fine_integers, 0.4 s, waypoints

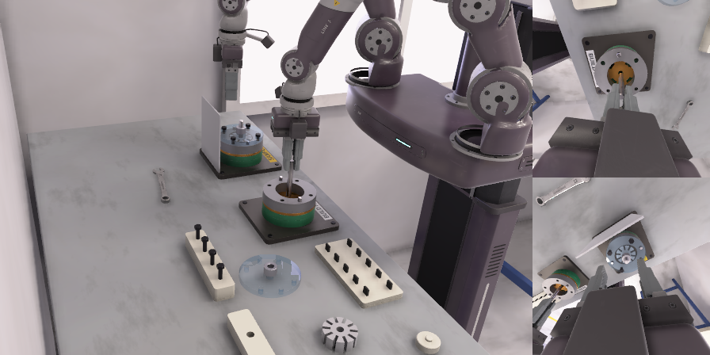R 348 -380 1053, 0 0 -100, -33 -94 0, 56. L 319 -82 988, 0 0 -100, 96 -28 0, 11. Base. Camera 832 864 1527, -38 -79 -47, -91 41 6
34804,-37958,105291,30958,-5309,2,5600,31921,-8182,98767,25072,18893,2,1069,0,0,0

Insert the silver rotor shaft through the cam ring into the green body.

34810,-37946,105298,30960,-5308,-8,5600,31753,-8027,98471,25166,18792,-2,34,7,-9,0
